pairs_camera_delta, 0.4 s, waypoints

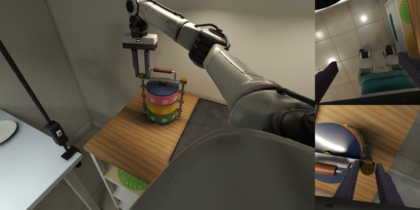R -68 -137 676, 0 78 63, -98 -13 16, 34. L -250 50 67, 0 77 63, 61 -50 62, 128. Base. Head -53 39. Camera 551, 0 -77 -63

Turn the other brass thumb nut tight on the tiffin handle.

R: position x=+0 y=+0 z=+0 rotation rx=+0.0 ry=-22.0 rz=-17.9 | L: position x=+0 y=+0 z=+0 | base forward=+0 left=+0 turn_left=+0.0
